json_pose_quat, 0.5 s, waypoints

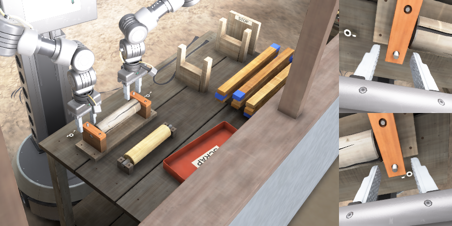R 494 -62 97, 0 0 -100, 29 -96 0, 50. L 426 164 97, 1 0 -100, 29 -96 0, 50. Base. Camera 1535 -482 1164, -59 44 -67, 56 83 6
{"right": {"position": [0.494, -0.062, 0.097], "rotation": [0.001, -0.989, -0.145, 0.001], "gripper": 0.050}, "left": {"position": [0.426, 0.164, 0.097], "rotation": [0.000, -0.989, -0.145, -0.003], "gripper": 0.050}, "base": [0.000, 0.000, 0.000]}

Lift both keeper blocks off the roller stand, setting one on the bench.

{"right": {"position": [0.495, -0.063, 0.096], "gripper": 0.003}, "left": {"position": [0.427, 0.164, 0.096], "gripper": 0.008}}
